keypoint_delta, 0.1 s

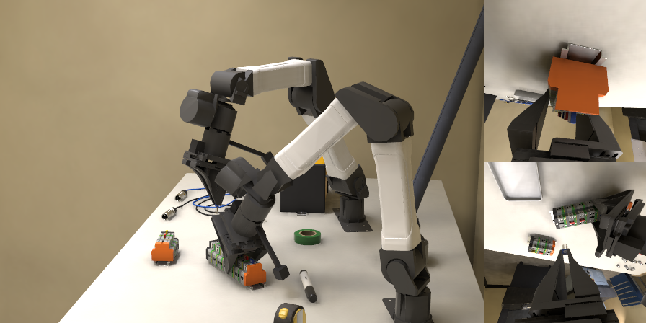R -56 488 1664, -27 94 -20, 51 -4 -86, 10. L -13 610 1582, -32 76 56, -88 -2 -48, 47. Camera 630, 0 24 97, 100 1 0

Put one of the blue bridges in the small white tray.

R501504501504499491494500508 L500500500509500505491500495
